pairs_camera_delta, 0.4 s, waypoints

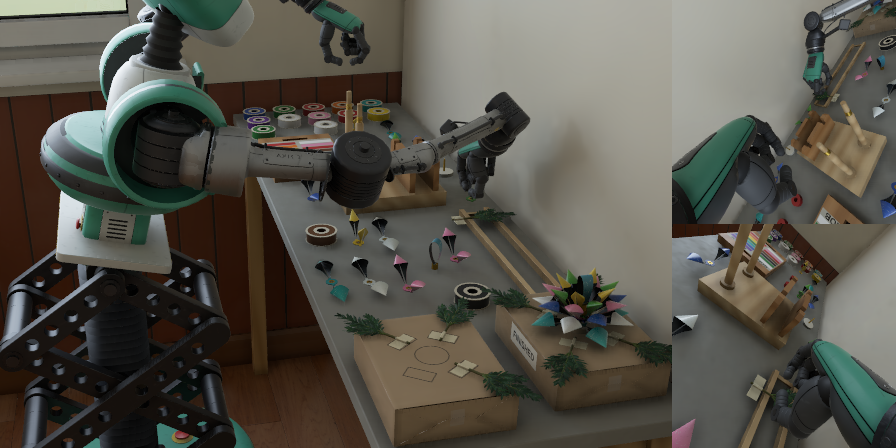R 257 -55 1821, -1 91 42, -24 -41 88, 7, tips 17 31 106, 18 63 108, 6 44 74, -10 40 66, -21 39 60. L 22 -324 1952, 10 91 40, -95 -3 30, 6, tips 17 -32 107, 18 -62 108, 6 -43 74, -10 -40 66, -21 -39 60. Base. Camera 774, 0 -91 -42

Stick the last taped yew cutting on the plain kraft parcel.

R: position x=+2 y=+14 z=+9 rotation rx=+0.0 ry=+0.0 rz=-0.4 grip=+1 thumb thumb_x=+0 thumb_y=+0 thumb_z=+0 index index_x=-1 index_y=+0 index_z=+0 middle middle_x=-1 middle_y=+0 middle_z=+0 ring ring_x=-1 ring_y=+0 ring_z=+0 little little_x=+0 little_y=-1 little_z=+1 | L: position x=+0 y=+0 z=+0 grip=-1 thumb thumb_x=+0 thumb_y=+0 thumb_z=+0 index index_x=+0 index_y=+0 index_z=+0 middle middle_x=+0 middle_y=+0 middle_z=+0 ring ring_x=+0 ring_y=+0 ring_z=+0 little little_x=+0 little_y=+0 little_z=+0 | base forward=+0 left=+0 turn_left=+0.0
